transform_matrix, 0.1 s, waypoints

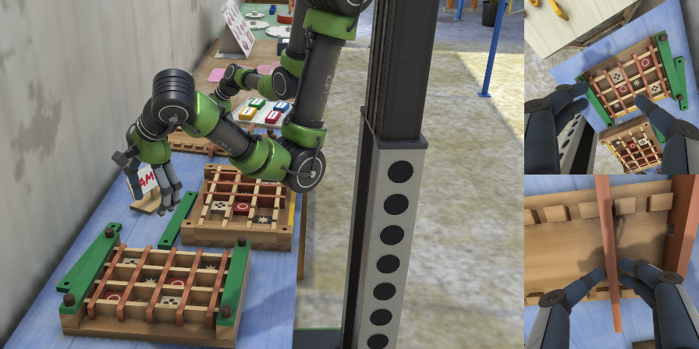R 349 -589 56, 0 0 -100, -96 27 0, 19, tips 0 -19 146, 12 17 147, -12 17 147. L 440 389 351, 3 2 -100, 76 -64 1, 59, tips 0 39 146, 12 -38 147, -12 -38 147. Base. Camera 261 1351 914, -3 -88 -47, -100 3 1
right matrix: -0.274 -0.962 -0.002 0.349 -0.962 0.274 -0.002 -0.589 0.002 0.001 -1.000 0.056; gripper: 0.019; thumb: 0.000 -0.019 0.146; index: 0.012 0.017 0.147; middle: -0.012 0.017 0.147
left matrix: 0.644 0.764 0.029 0.440 0.764 -0.645 0.018 0.389 0.032 0.010 -0.999 0.351; gripper: 0.059; thumb: 0.000 0.039 0.146; index: 0.012 -0.038 0.147; middle: -0.012 -0.038 0.147
base: 0.000 0.000 0.000

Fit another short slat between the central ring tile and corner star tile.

right matrix: -0.271 -0.963 -0.001 0.349 -0.963 0.271 -0.005 -0.589 0.005 -0.001 -1.000 0.054; gripper: 0.009; thumb: 0.000 -0.014 0.146; index: 0.012 0.013 0.147; middle: -0.012 0.012 0.147
left matrix: 0.645 0.764 0.030 0.440 0.763 -0.646 0.022 0.389 0.036 0.009 -0.999 0.351; gripper: 0.060; index: 0.012 -0.039 0.147; middle: -0.012 -0.039 0.147
base: 0.000 0.001 0.000
